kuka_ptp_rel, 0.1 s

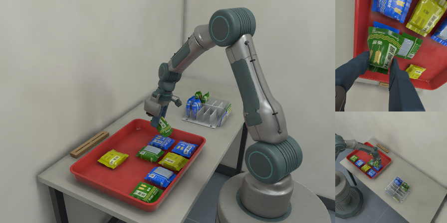R joints 21 27 107 19 39 -43, 565 -148 126, 20 14 -97, -15 98 11, 46. Torso joints 129. Base. Camera -74 763 770, 47 -75 -46, -84 -54 2

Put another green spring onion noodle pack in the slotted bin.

PTP_REL {A1 3.96, A2 -0.47, A3 1.08, A4 5.82, A5 -1.01, A6 -8.78}
GRIP(45.4)
